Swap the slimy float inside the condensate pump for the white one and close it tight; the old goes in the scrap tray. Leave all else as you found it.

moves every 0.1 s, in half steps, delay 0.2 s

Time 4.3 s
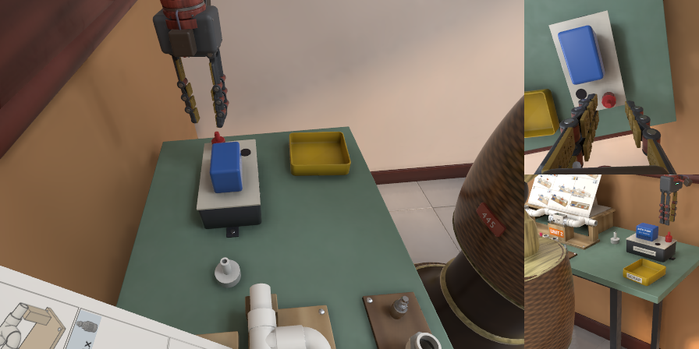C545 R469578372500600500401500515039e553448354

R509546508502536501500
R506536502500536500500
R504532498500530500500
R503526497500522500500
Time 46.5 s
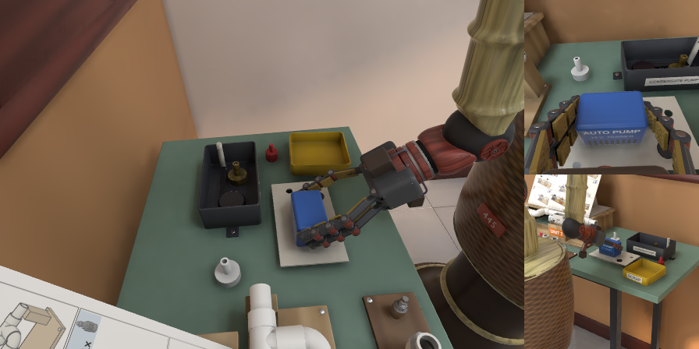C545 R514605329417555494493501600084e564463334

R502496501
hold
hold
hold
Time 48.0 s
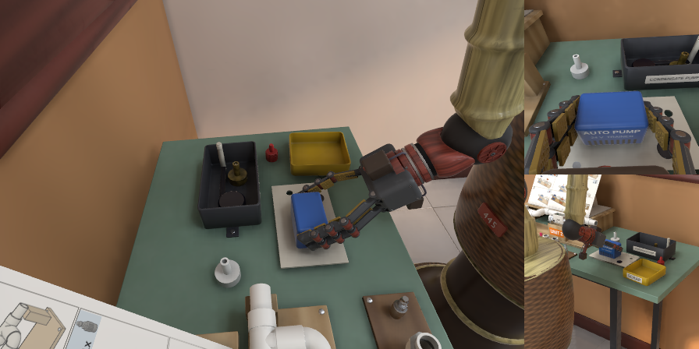C545 R513605330417555494493500600085e564463334

R511448502
R513434503
R513440503
R509458502
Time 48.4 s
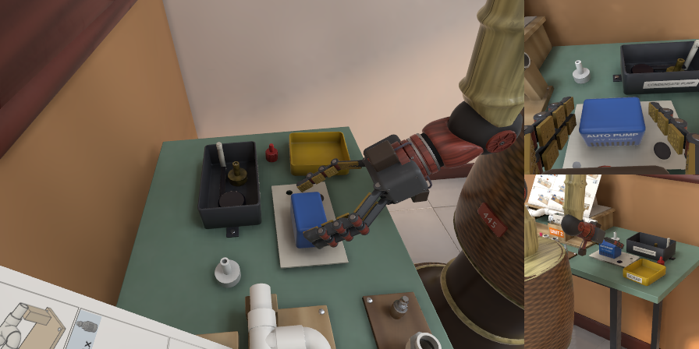C545 R515597330417555494493500600107e571454334

R504478501
hold
R502498501
hold
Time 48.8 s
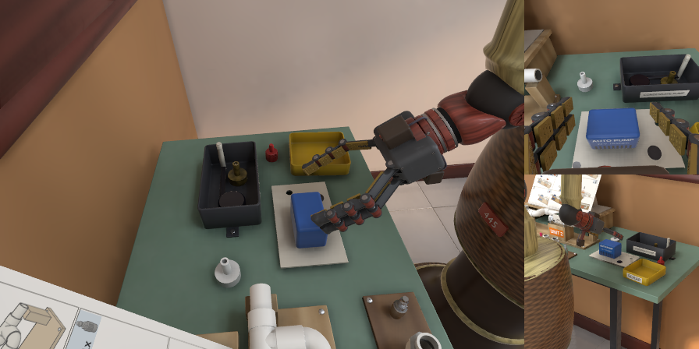C545 R517590330417555494493501600107e575448334

R500496503500500500460
R498494506503500497460
R491490511504502493460
R479486521506504484500
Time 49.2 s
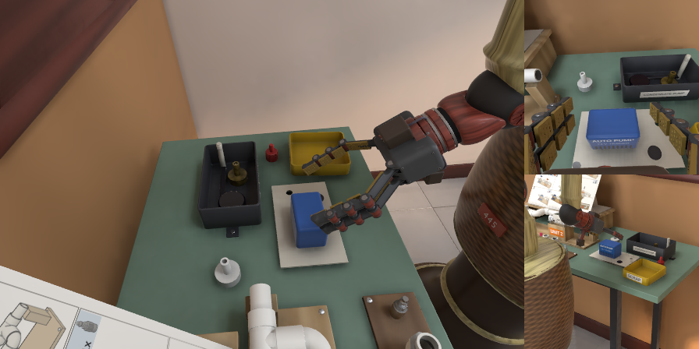C545 R516590330417555494493500600107e575448335

R468480531508504475460
R462476538511504469460
R460474542509504465460
R458478543509504463460
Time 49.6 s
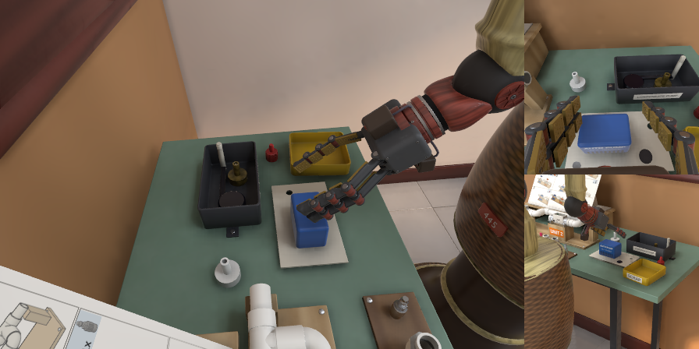C545 R511588334424566498495496600080e580438336

R453484544506502463464
R453494544504502461500
R452498549503502463500
R451500547502502462500
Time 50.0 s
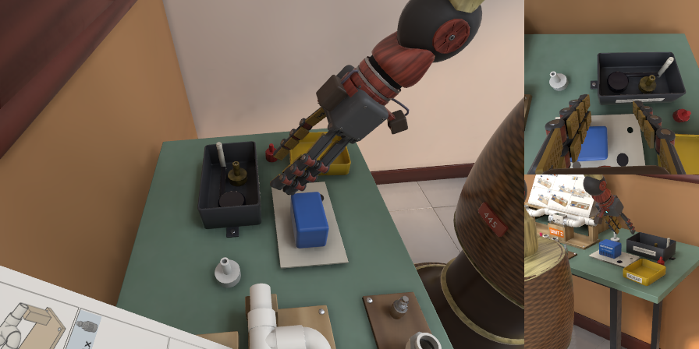C545 R503585343444583503495493600055e582432339

R454500547500502463500
R454500550499500465500
R454500550497500463500
R454502547497500463500
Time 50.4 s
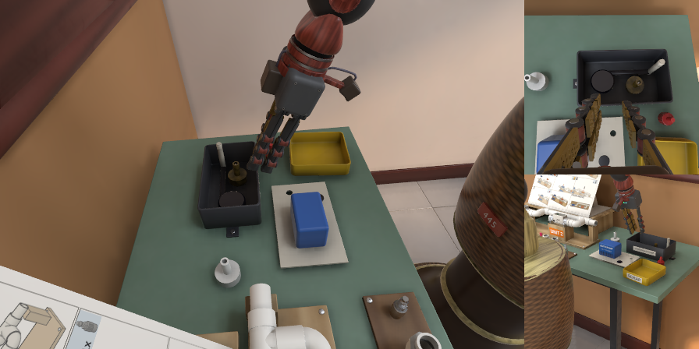C545 R492585352468595504494494600031e573435344

R458504543498500466500
R467510535498500472500
R475514526499500480500
R488516514499500489500
